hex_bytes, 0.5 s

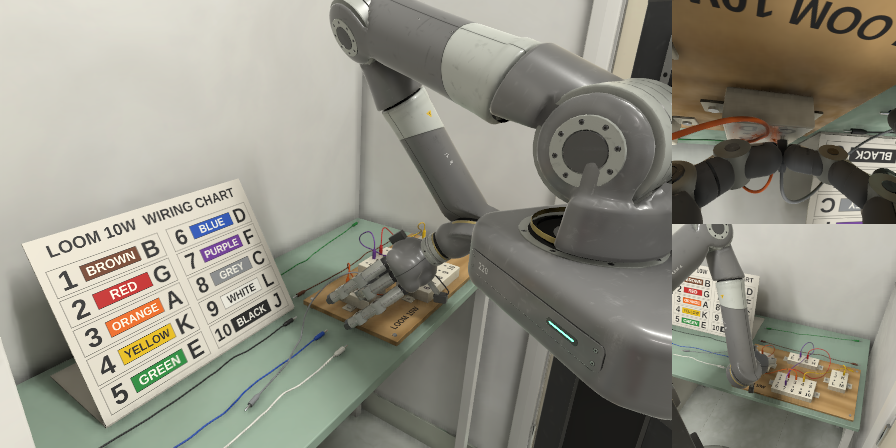R 61 509 873, -69 64 32, -44 -3 -90, 1, tips 0 -14 158, 30 95 176, 0 10 161, -30 95 177. Base. Camera 562, 0 38 92, 100 -1 0

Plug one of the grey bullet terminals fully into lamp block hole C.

8127FD8207F47F8804FFF800800800800800800800800800800800800800800800
